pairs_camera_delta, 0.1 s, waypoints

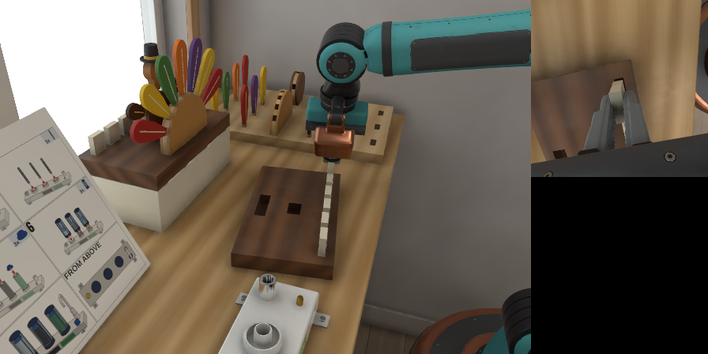R 134 -42 975, 0 76 65, 99 11 -13, 11. Base. Camera 554, 3 -86 -51

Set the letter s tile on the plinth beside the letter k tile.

position x=+0 y=+5 z=+3 grip=-11 | base forward=+0 left=+0 turn_left=+0.0
